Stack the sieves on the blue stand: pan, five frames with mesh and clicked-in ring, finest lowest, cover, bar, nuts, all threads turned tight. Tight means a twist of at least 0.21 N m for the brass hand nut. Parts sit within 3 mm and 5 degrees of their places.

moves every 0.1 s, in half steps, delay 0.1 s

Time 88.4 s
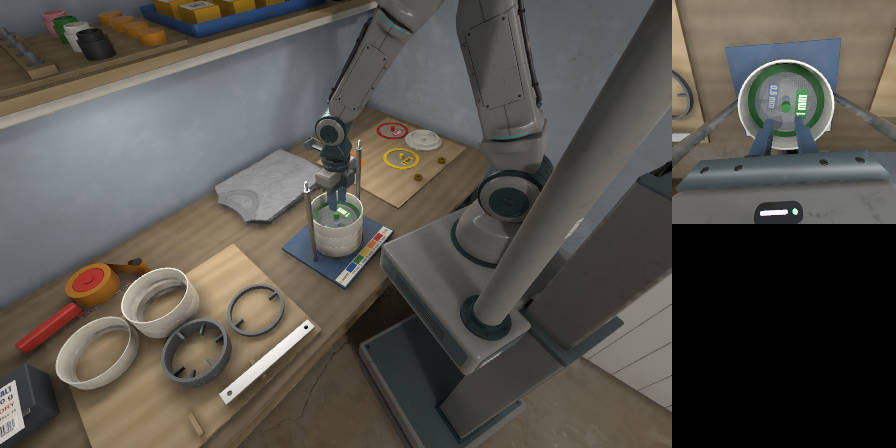C546 R498641404500600500559500581030e547511388

R508452400500468500500
R486468397500464498500
R468482399498462498500
R449498404498462500500
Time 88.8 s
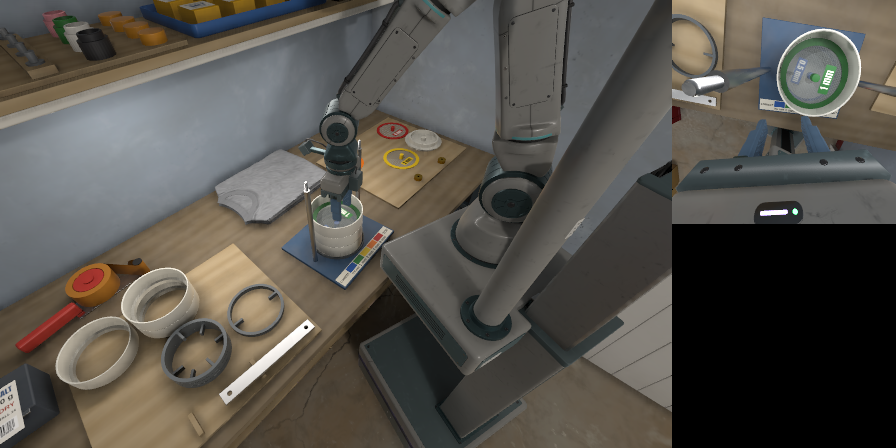C546 R499630385500600501540500592048e557506377

R438508411498462500500
R433514418500460500500
R430518426500460500500
R427520431500460500500
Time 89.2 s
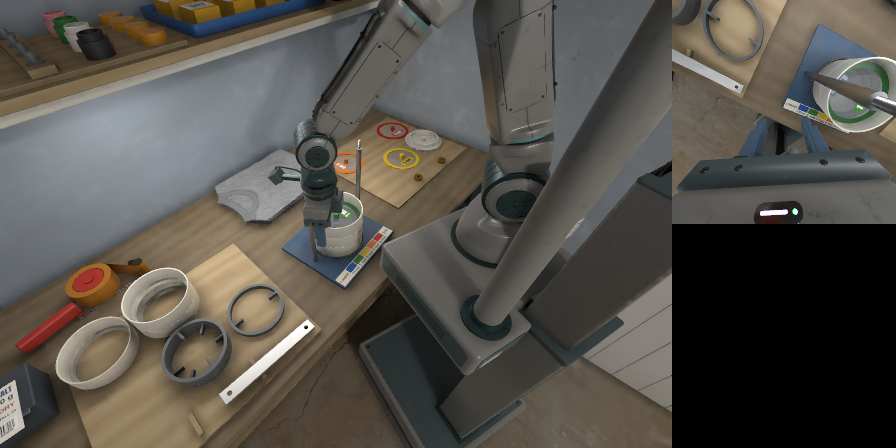C546 R487631366500600500514500599048e547509375

R424518435498460500500
R419516440498460502500
R417514444498460502500
R414516448500460502500
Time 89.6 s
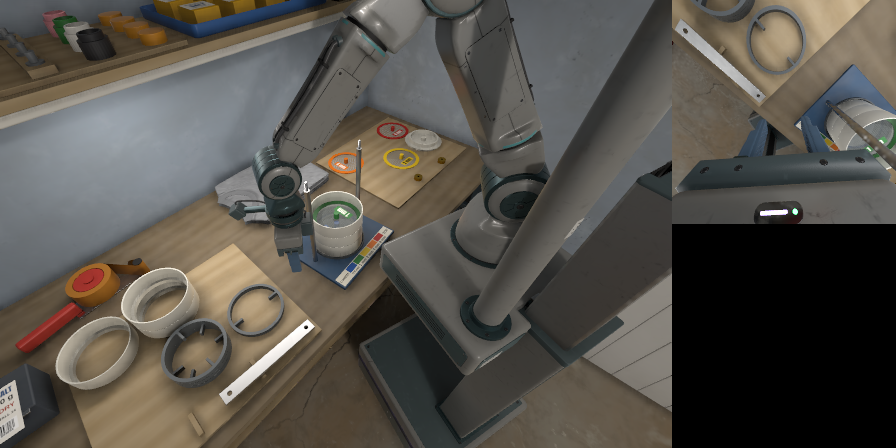C546 R472635353501600500485500599048e533516374

R412516451500460500500
R410522453500462500500
R409526455500462502500
R410536453500460502500
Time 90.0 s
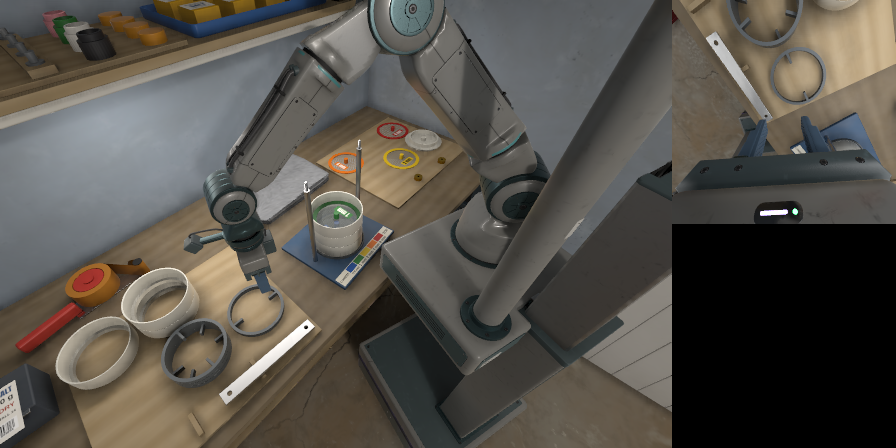C546 R454638343501600500459500591048e518527372

R408542453500460502500
R408548451498462502500
R410552451498466502500
R418556452500468502500
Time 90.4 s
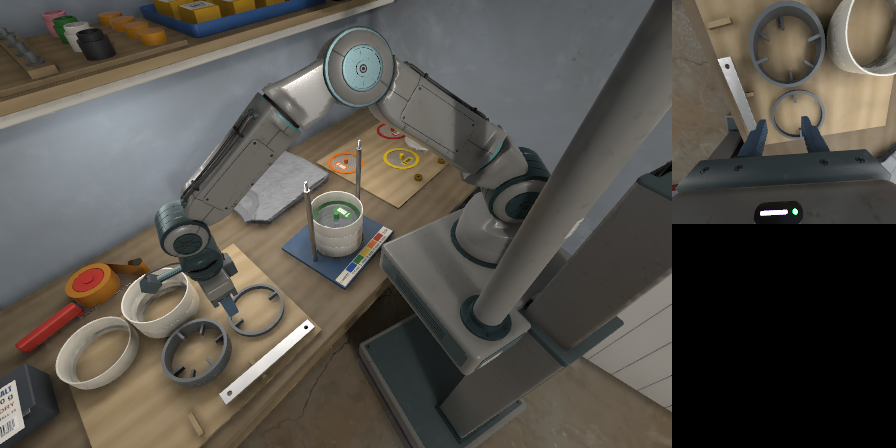C546 R435646333501600500435500576048e504545368

R425558455500472502500
R439556463500478502500
R451554473500484502500
R468544481
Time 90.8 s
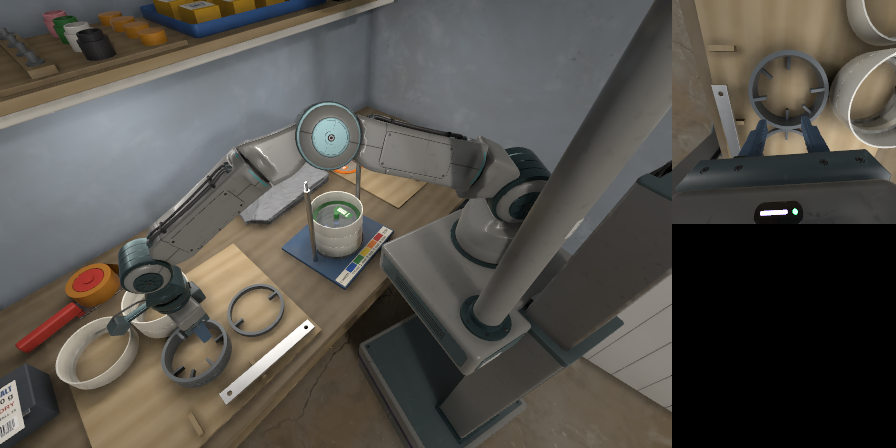C546 R420658324501600500422500562048e493566360

R481534489
R492518497
R498508498
R500500498500500500500
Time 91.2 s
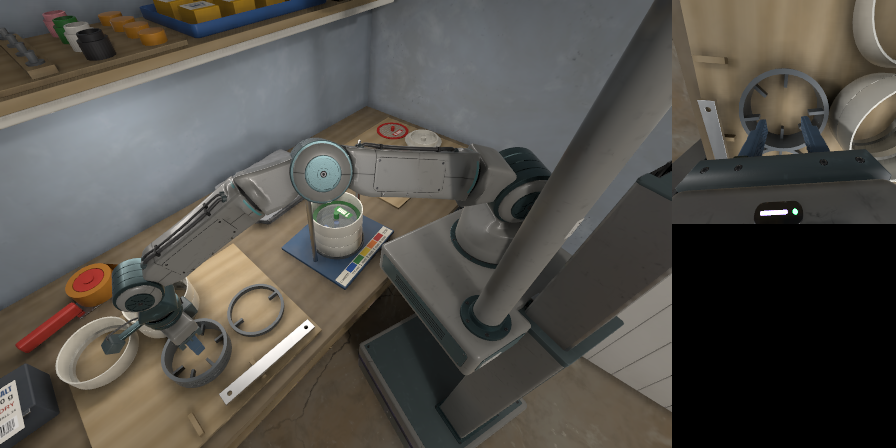C546 R415665322500600500420500559048e491576356

hold
hold
R500512500500498500500
R498524498500496500500
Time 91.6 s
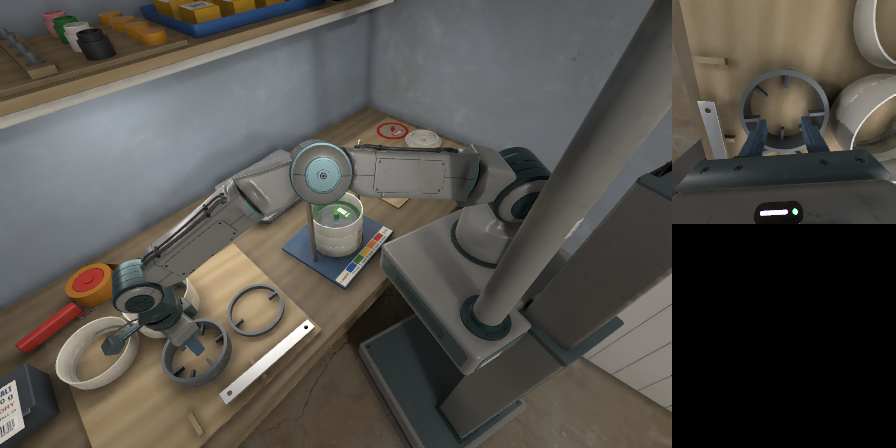C546 R415665322500600500420500559048e491576355

R498528498
R498520500
R500518502
R500516502
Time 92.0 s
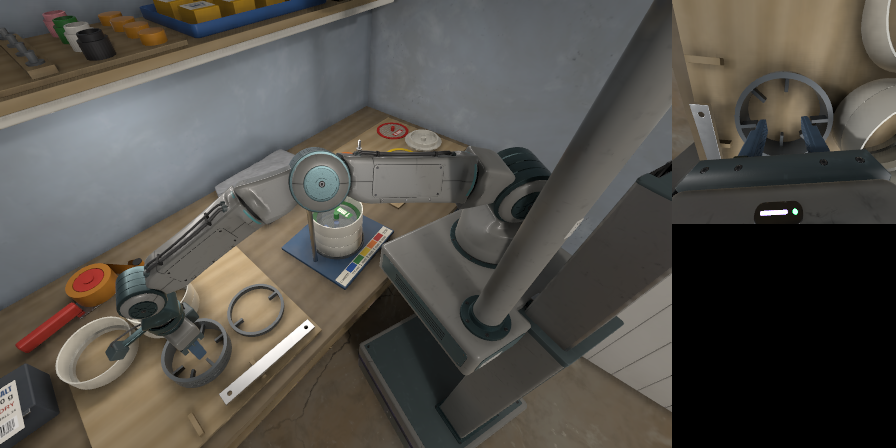C546 R415670321500600500418500558048e490580355

R500512500
R500506500500500500528
hold
hold
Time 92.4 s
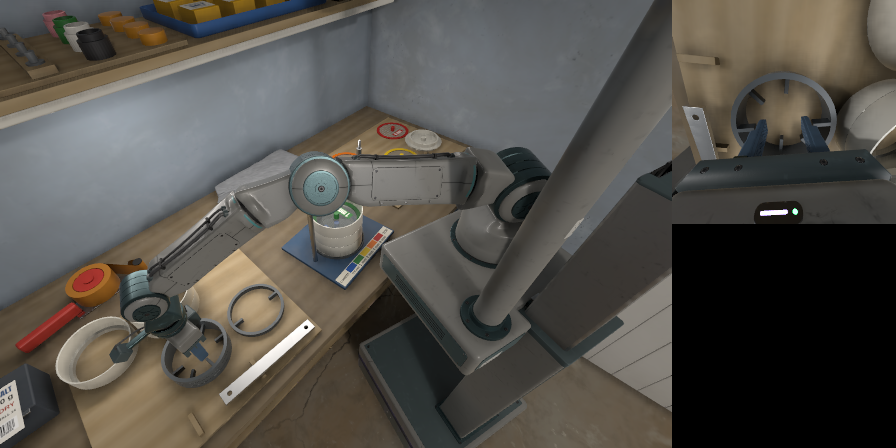C546 R415673321500600500418500558056e490582354

hold
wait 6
R506480503
R513460506
R528438516500508502500
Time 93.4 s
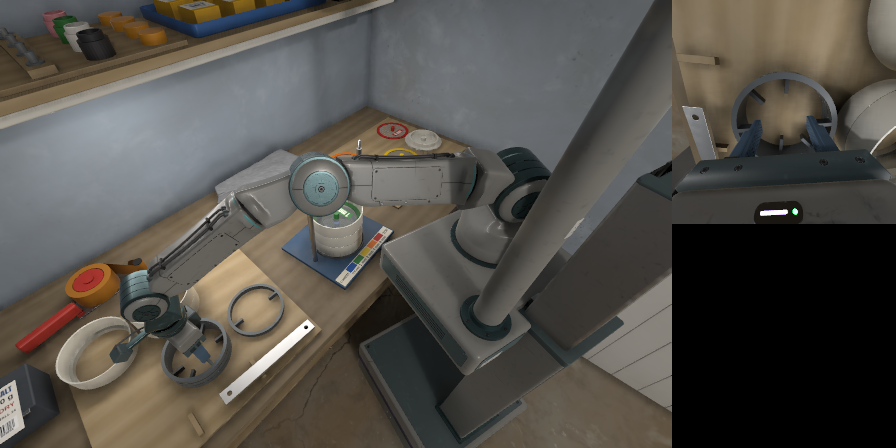C546 R415672321501600500418500558063e490581355

R545432524500516500500
R562426533500524500500
R573428539500526500500
R583430542500530500500
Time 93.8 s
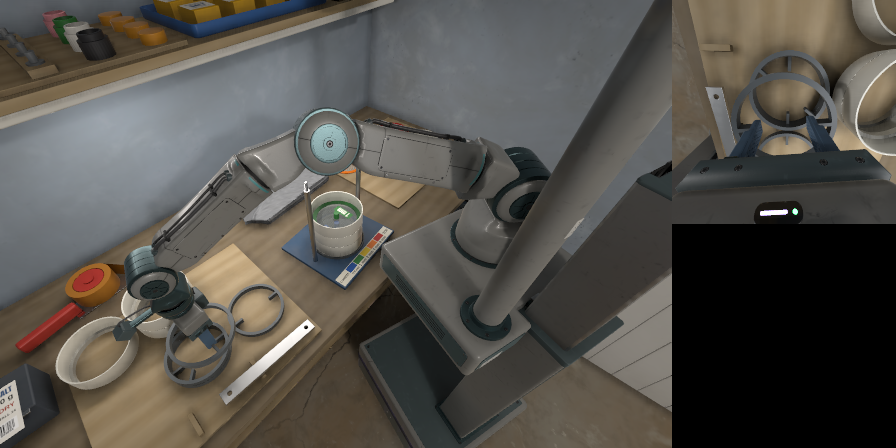C546 R423659326500600500424500565063e495562361

R589436543500534498500
R593446543500536498500
R597456546500538498500
R599466546500538498500
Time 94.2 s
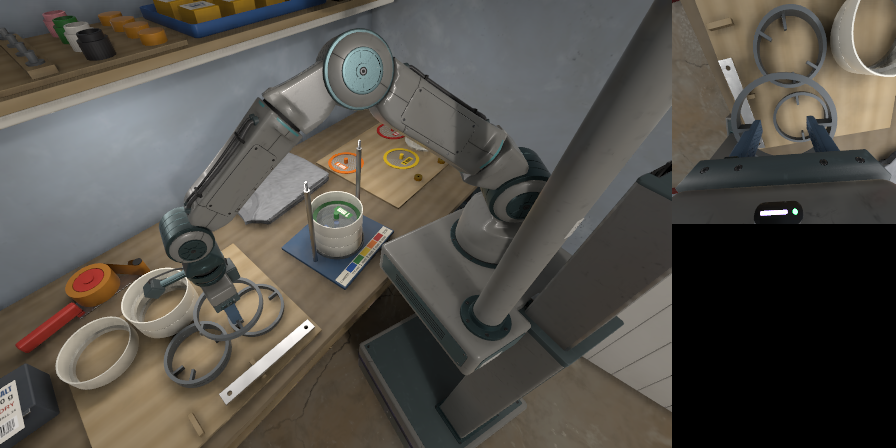C546 R441646334499600500441500581063e507540368

R598474548500538498500
R596480548500540498500
R594484549500540498500
R592486551500540500500
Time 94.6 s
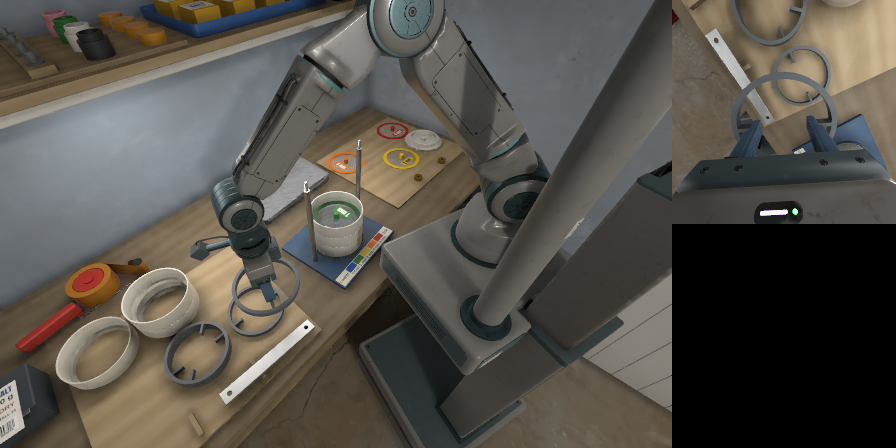C546 R460641344500600500465500594063e521524371

R592486553500538500500
R589484555500540498500
R587484559500540498500
R582482564500540498500
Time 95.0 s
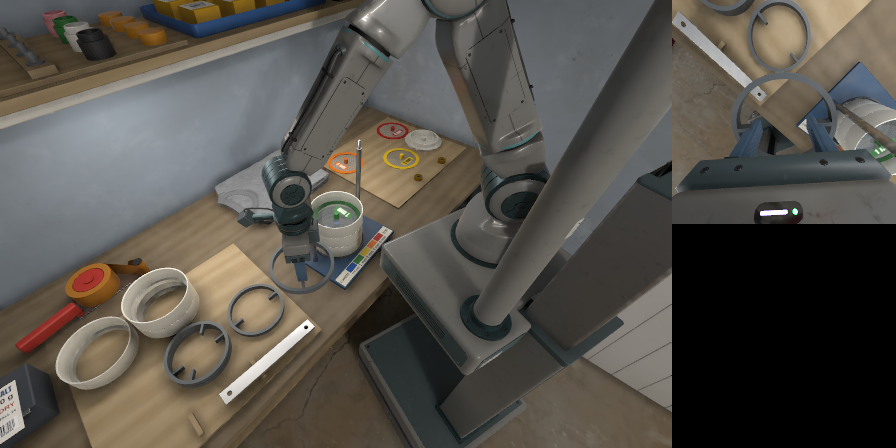C546 R479638354500600500492500600063e536514373

R579480568500538498500
R577478573500538500500
R572478581500538500500
R562480591500538498500
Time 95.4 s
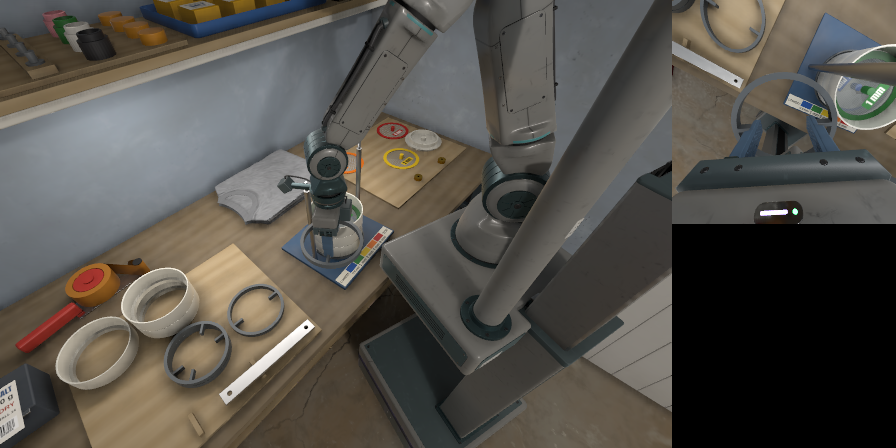C546 R495634368500600499520501598063e551507374

R547486599500536498500
R522500604500534498500
R498512605502532498500
R474526597502530498500
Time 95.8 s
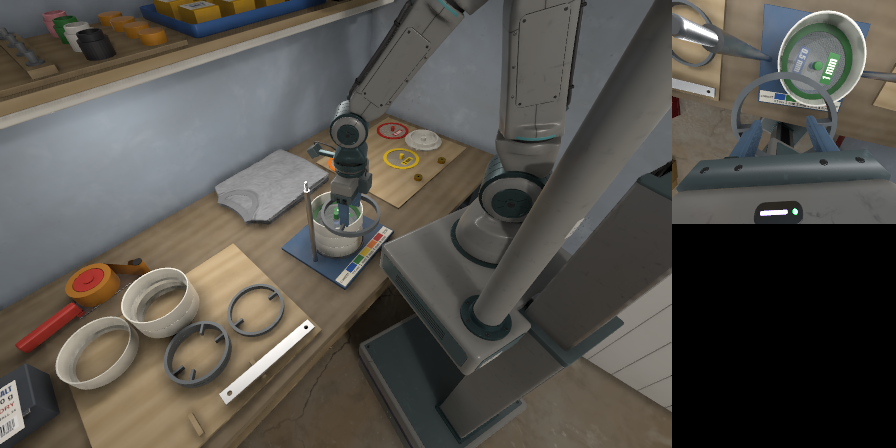C546 R505631387500600499544501590063e560505377

R462536584502526500500
R461544563500518500500
R465544546500512500500
R476540527
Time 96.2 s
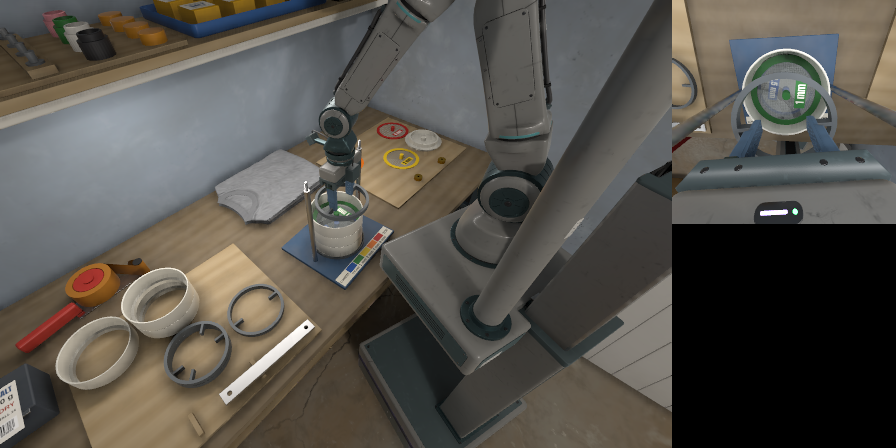C546 R499638405500600500559500580063e550510387

R488530512
R495516503502500502500
hold
R500500500
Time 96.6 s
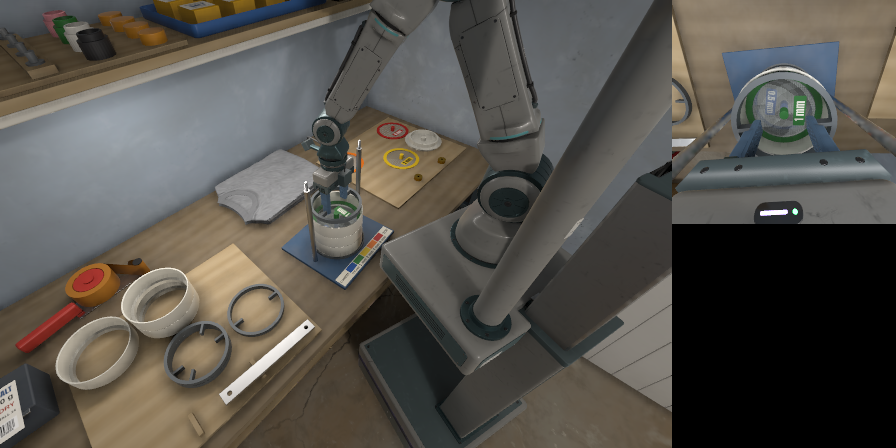C546 R496644408500600500562500579063e543514391

hold
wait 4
R500502498
R500508498
R500512498
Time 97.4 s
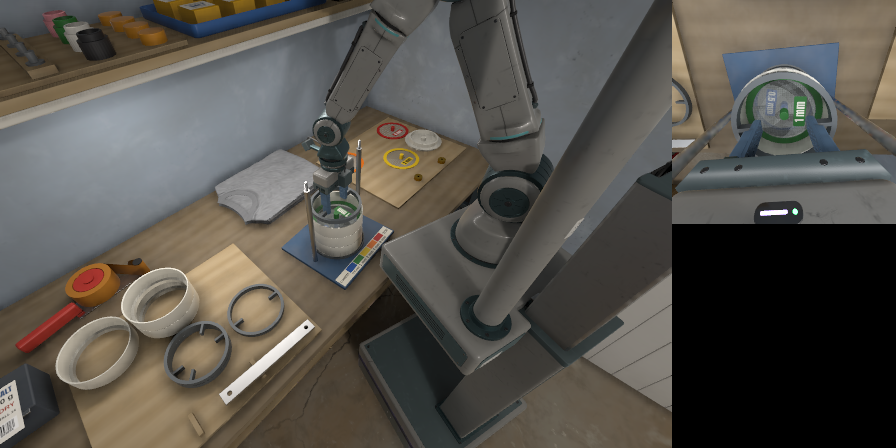C546 R496645408500600500562500579063e543514391

R500512500
R500510500
R502510500
R502510500
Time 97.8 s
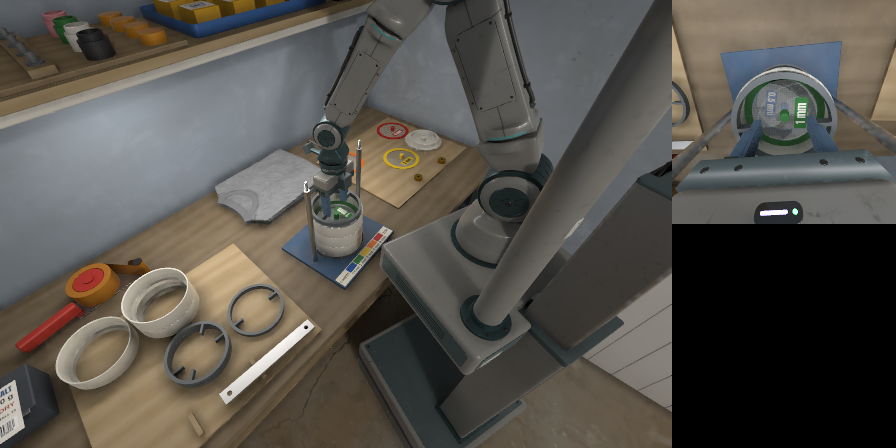C546 R496647408500600500562500579063e541515391

hold
hold
hold
R500512500
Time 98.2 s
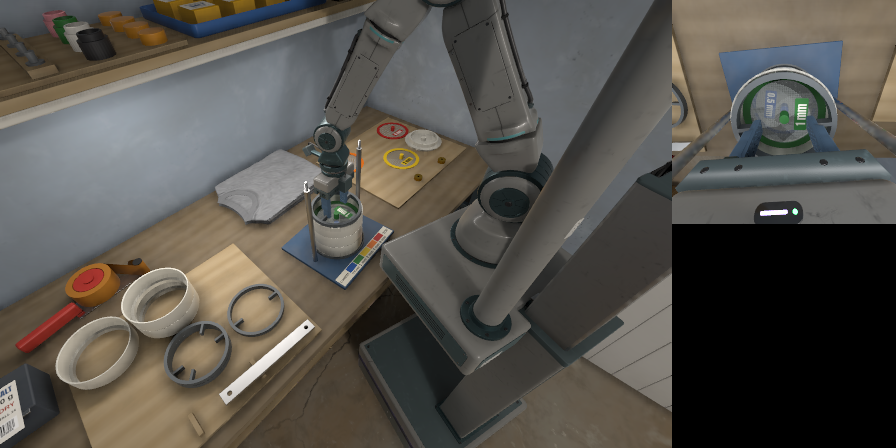C546 R496648408500600500562500579063e540515392

R500524500
R500528500
R500524500
R500518500
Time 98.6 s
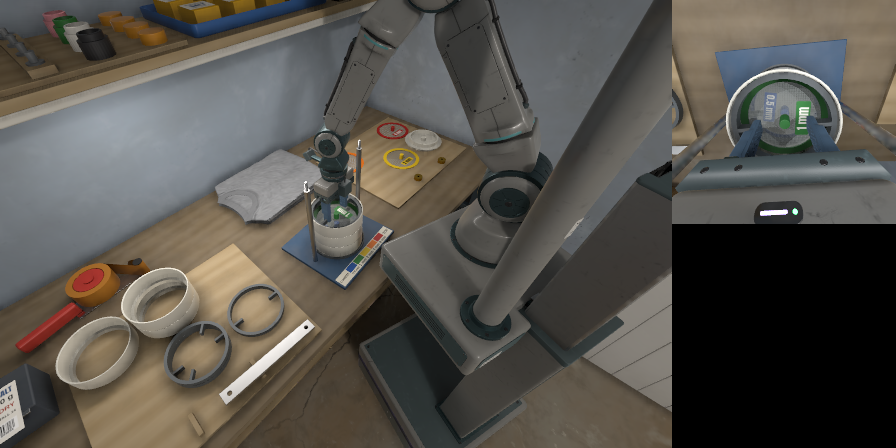C546 R496653408500600500562500579063e538517393

R500514500
R500514500
R502516500
R500518500
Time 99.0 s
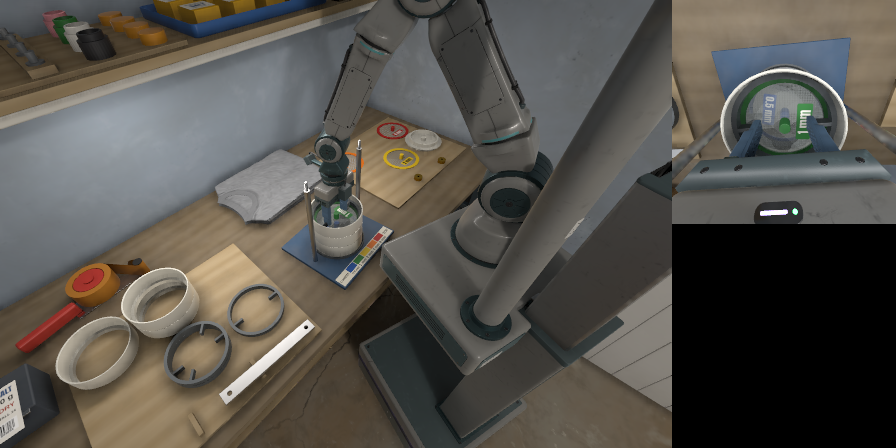C546 R496655408500600500562500579063e535519394

R500524500
hold
hold
R502512500
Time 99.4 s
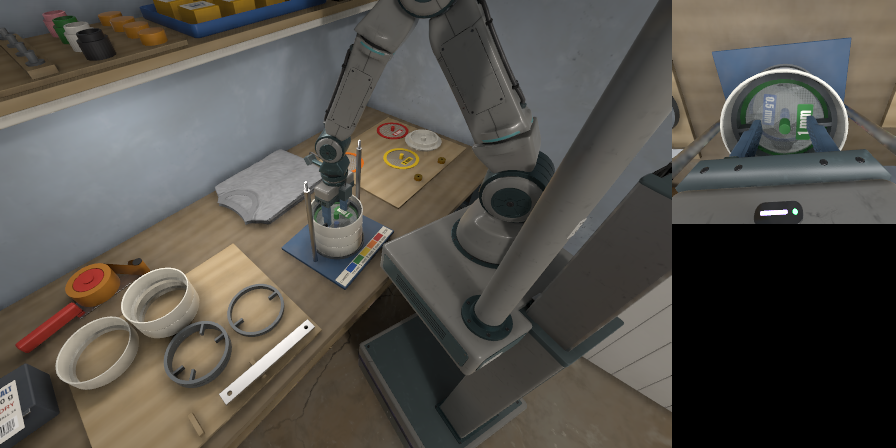C546 R496656408499600500562501579063e535519395

R502502500500500498490
R502500500500500498490
R500496500
R500496500502500500497
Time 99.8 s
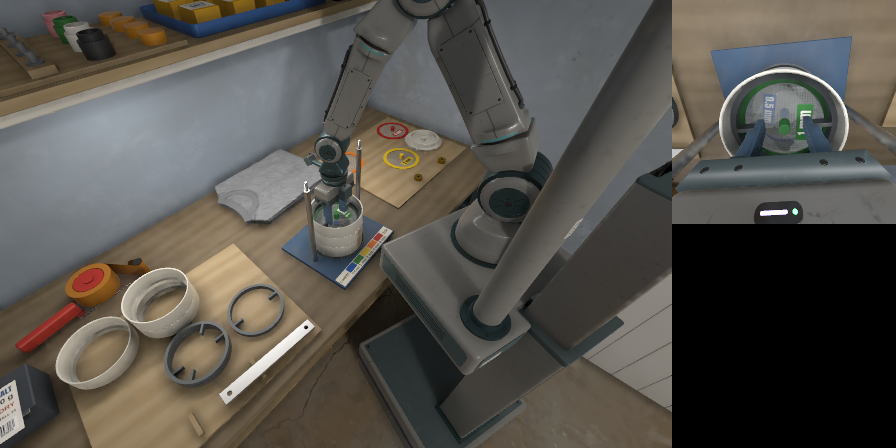C546 R496656408500600499562501579053e535519395

hold
hold
hold
hold
R500480500
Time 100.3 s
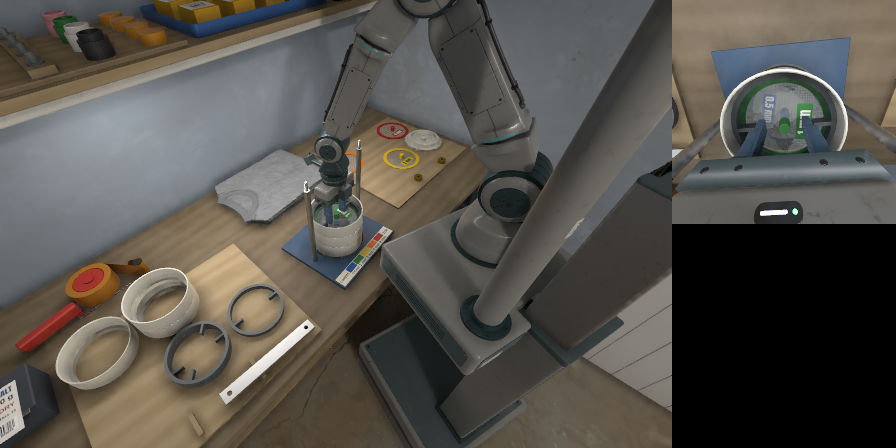C546 R496655408500600500562500579050e535519394

R500456498
R505432493500502500500
R513424480500504500500
R525432451500510500500
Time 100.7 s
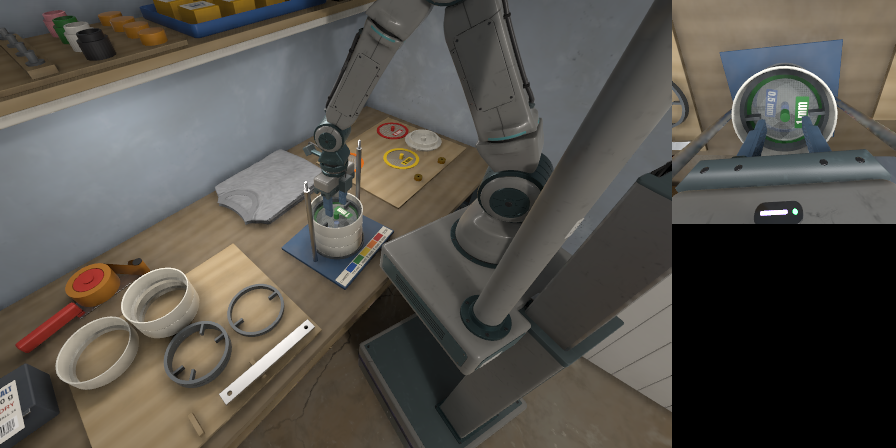C546 R496646407500600500562500578050e541515391

R535452422500514498476
R528482401500518498500
R509506394500520498500
R486526395500522500500
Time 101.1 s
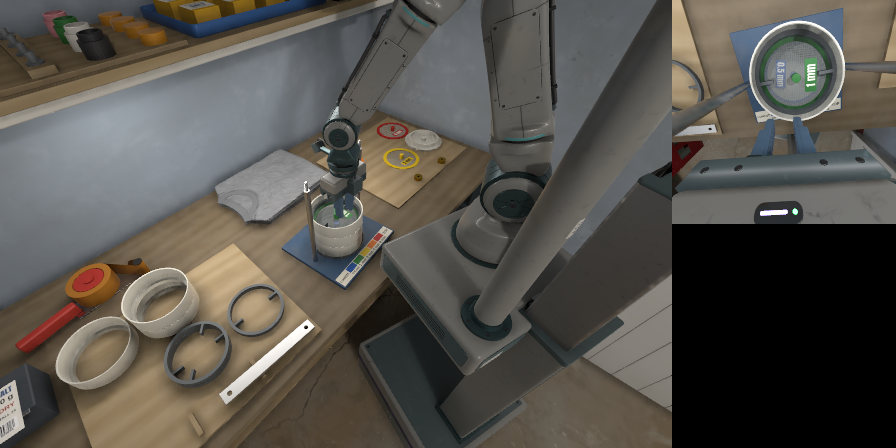C546 R501638391500600501570500571026e552508380

R474538397500524500500
R459542403498526500500
R442540411498526500500
R424534423500526500500
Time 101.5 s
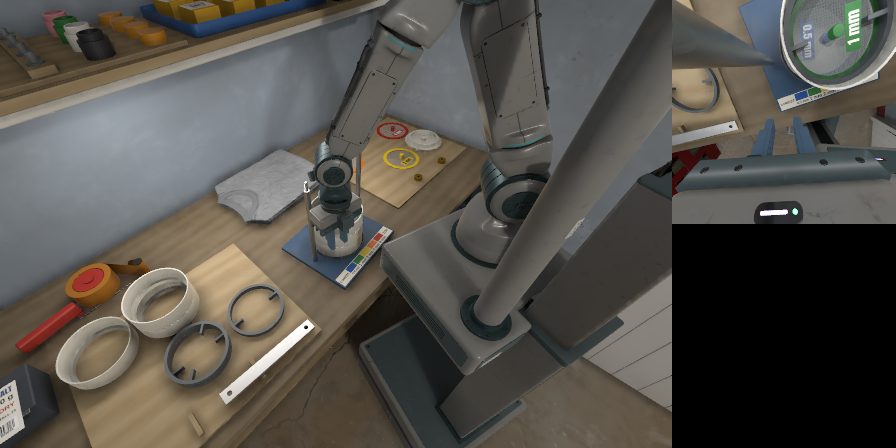C546 R495645371500600500581500558026e543511373

R412526435500526500500
R401516446500528502500
R395510459500528502500
R390504466500528502500
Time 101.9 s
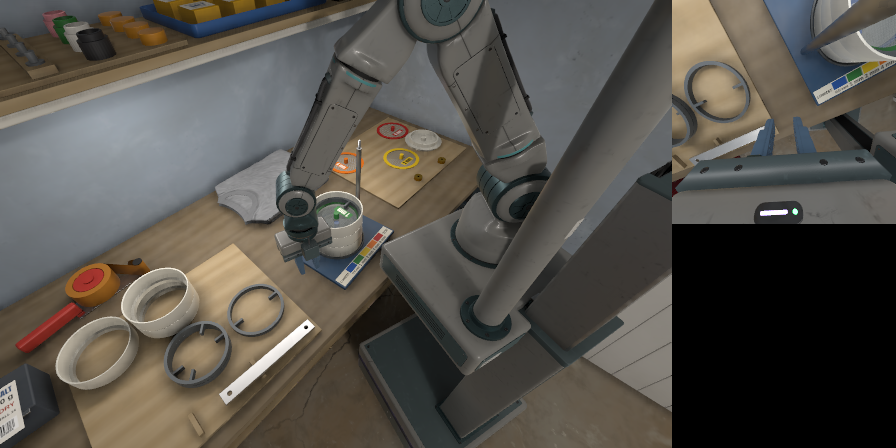C546 R476650358500600500591500542026e529518365

R388502474500528500500
R386500478500526500500
R385498482500526502500
R385498486500526502500
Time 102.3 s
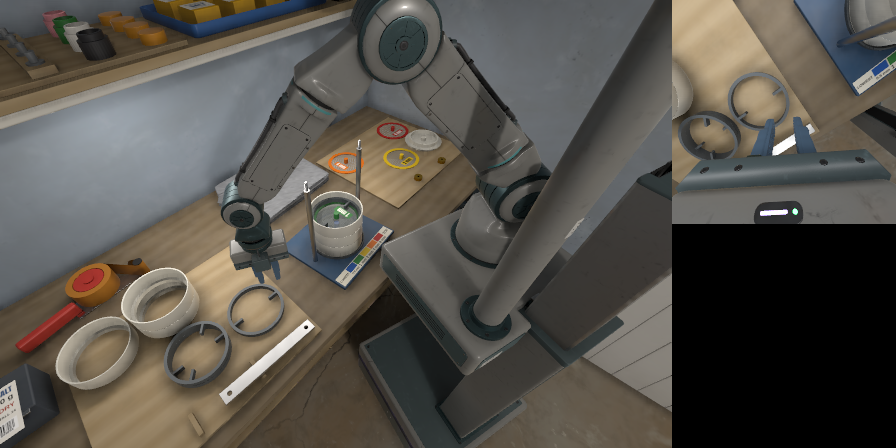C546 R454650353501600500597499524026e517528360

R387498488500524502500
R386498490500522500500
R386498490500522502500
R390502493500520502500
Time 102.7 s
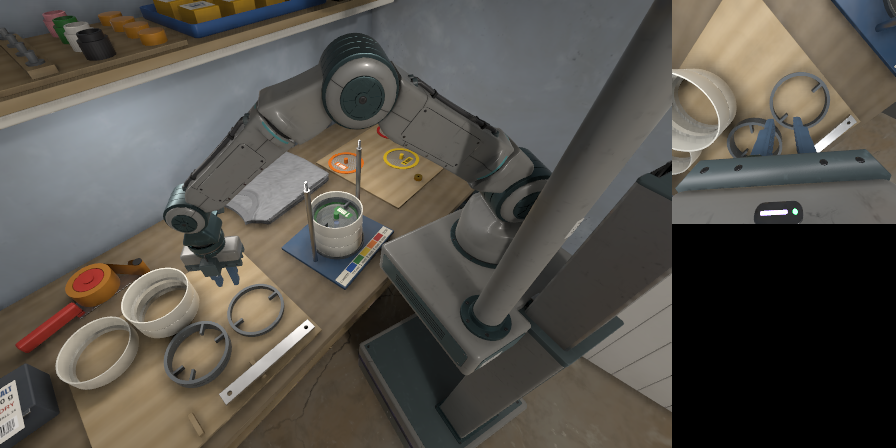C546 R431650350501600500600499507026e506542357

R396504496500516502500
R409508497500512502500
R424512497500510502500
R448516497
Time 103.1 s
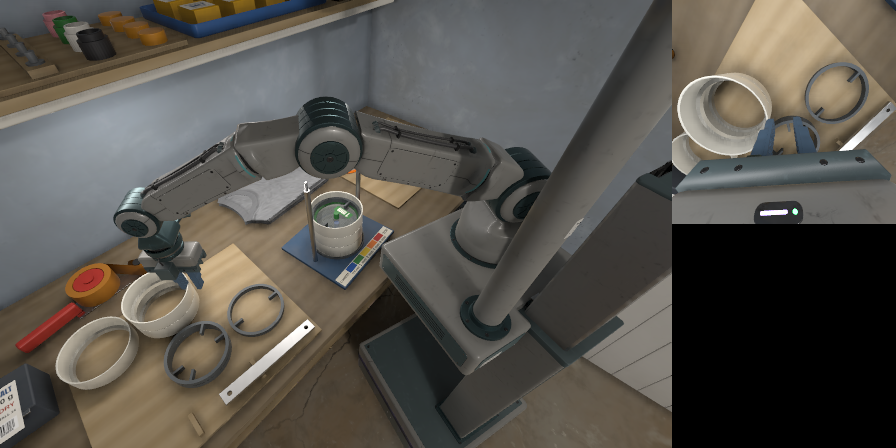C546 R411651350501600500600499496026e495562356

R468518500
hold
R496504501
hold
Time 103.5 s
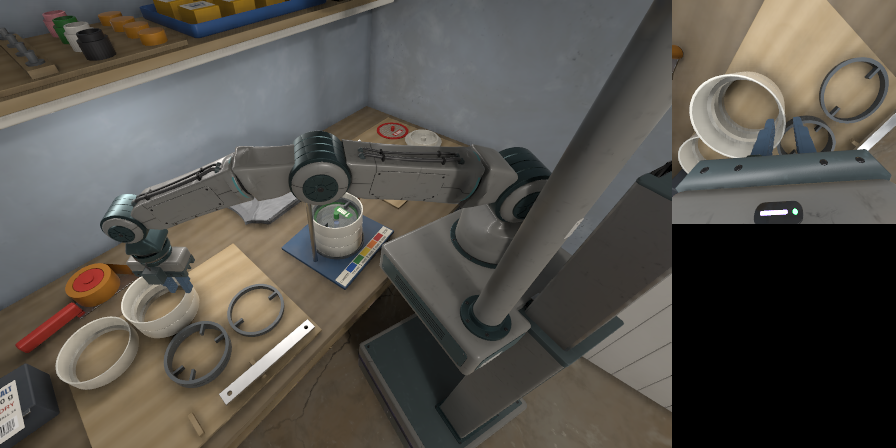C546 R405654349500600500600500494026e491576356

hold
hold
R502510498
R502524498
R502538498
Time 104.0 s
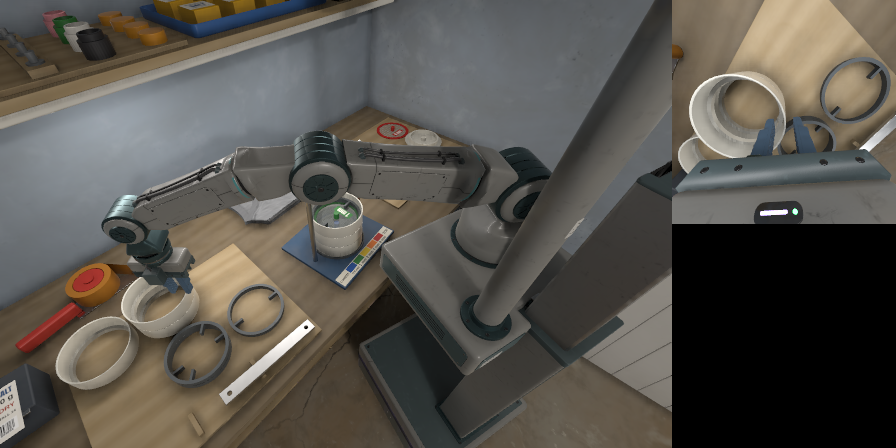C546 R405655349500600500600500495026e491576356

R500544498
R500536500
R500524500
R500512500
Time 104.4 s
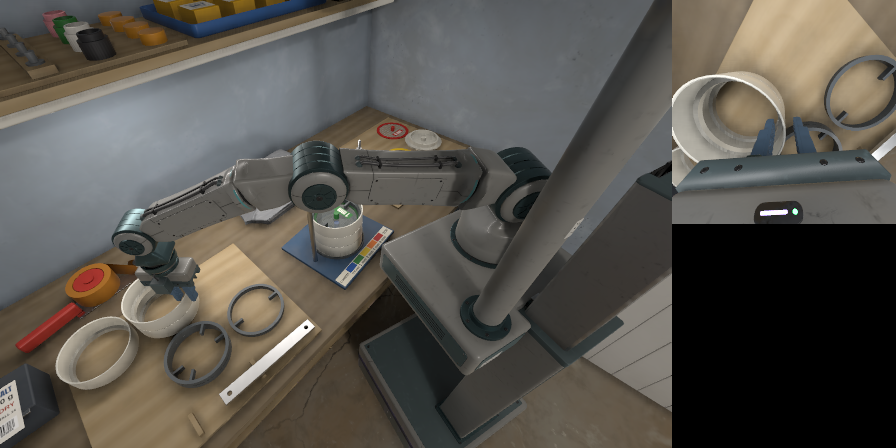C546 R405663349500600500600500495026e490580356

R502508500
hold
hold
R500498500500500500474
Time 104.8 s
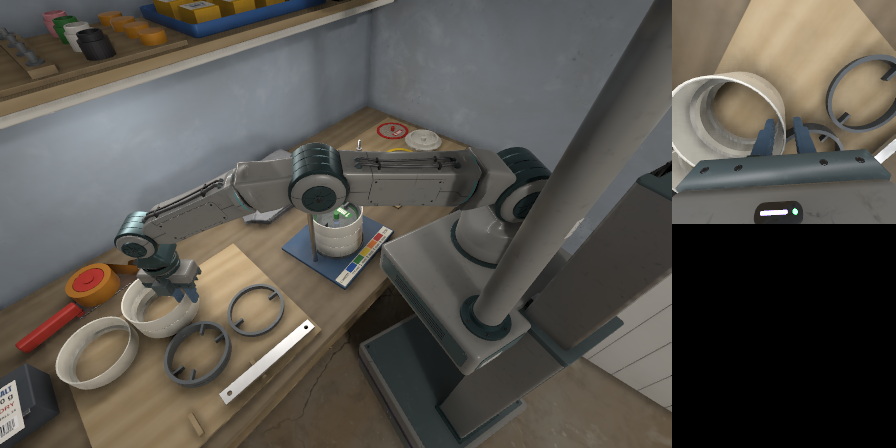C546 R405664349500600500600500495026e490581356

hold
hold
hold
hold
hold
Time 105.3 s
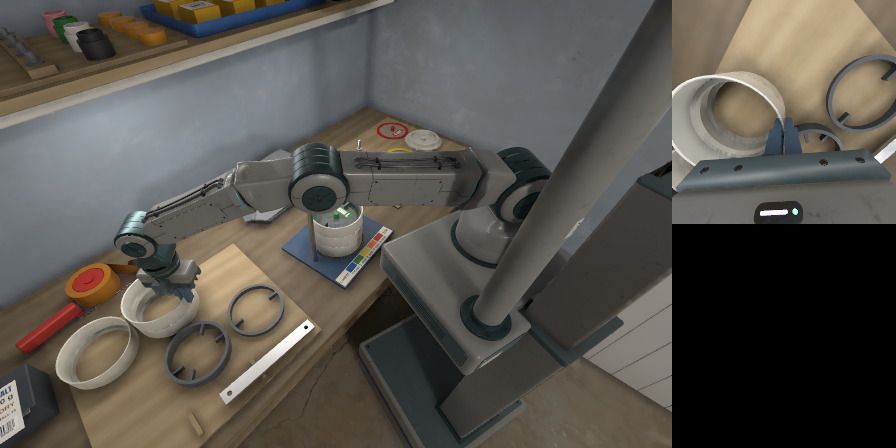C546 R405664349500600500600500495003e490581356

R504480503
R509460505
R530444514
R555444526
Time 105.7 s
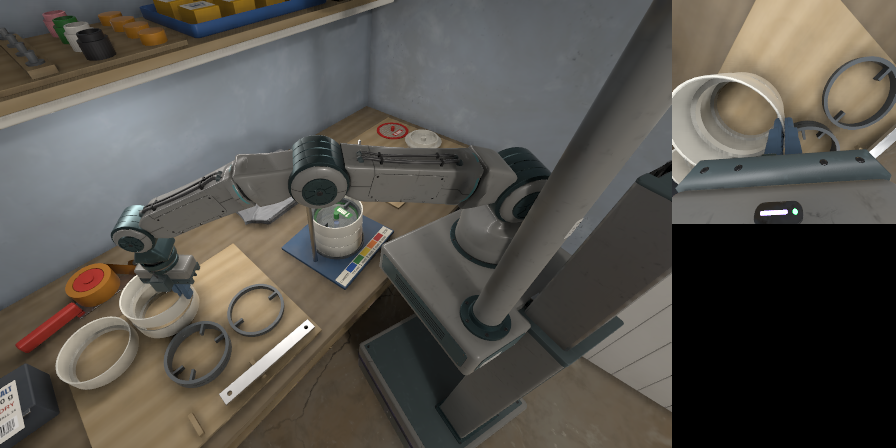C546 R406659349500600500600500495002e491578356

R578440537
R589442543
R593442545
R592444547
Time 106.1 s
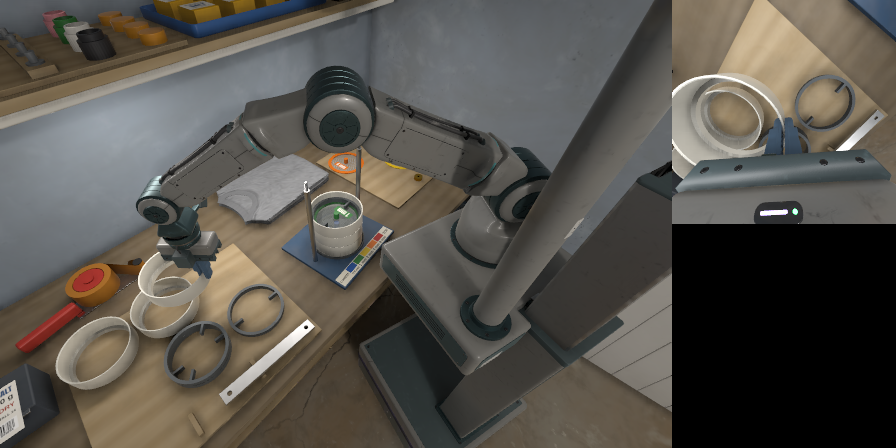C546 R422648357499600500600501495002e499552359

R590444551
R588442553
R583440556
R578438561
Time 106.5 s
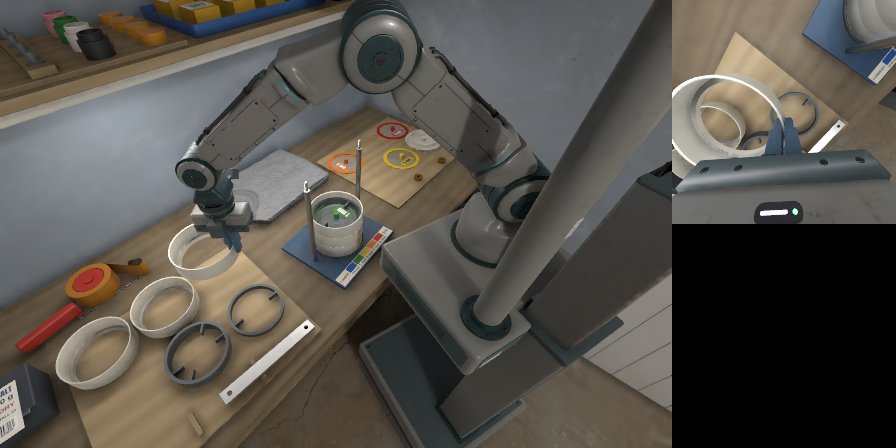C546 R440637367499600500600501495002e513533364

R573442571
R570448576
R569458582
R571468585
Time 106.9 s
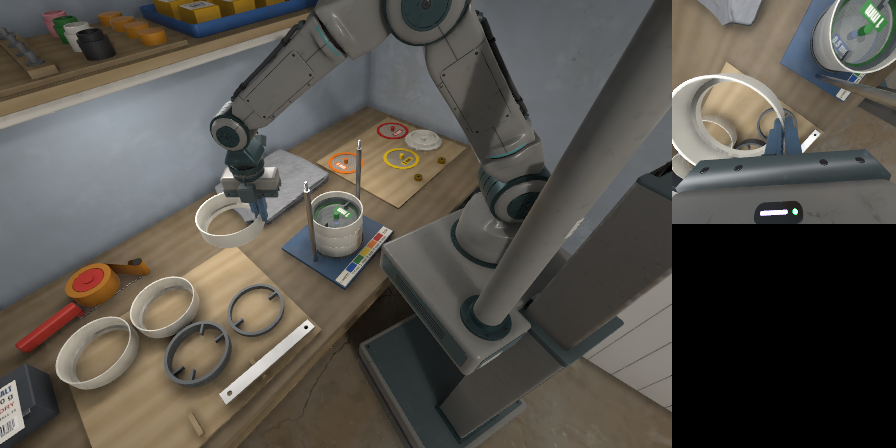C546 R455626381500600500600500495002e527520369

R575478585
R579486582
R584492578
R588496575
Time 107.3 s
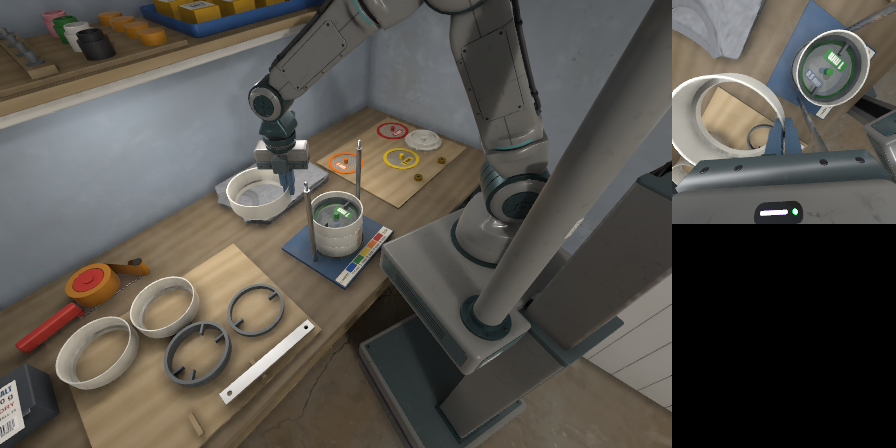C546 R471622398500600500600500495002e538513375

R594502568
R599508558
R603516543
R604524525
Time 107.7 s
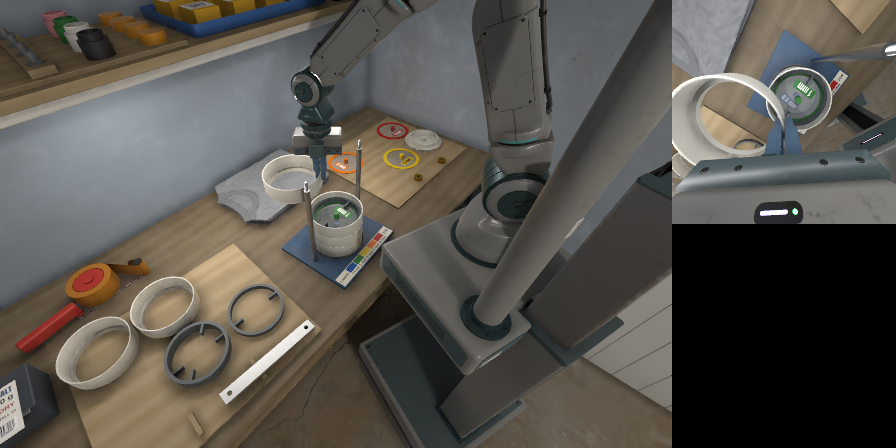C546 R490623411500600500600500495002e549509379

R599534500500500500500
R587542482
R568548473
R548548474
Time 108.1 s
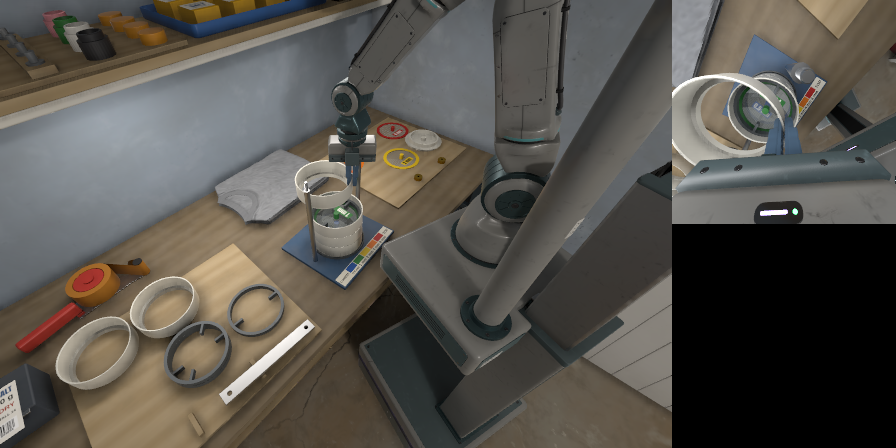C546 R509630410500600500600500495002e557506379

R527542482
R514532490
R505518497
hold
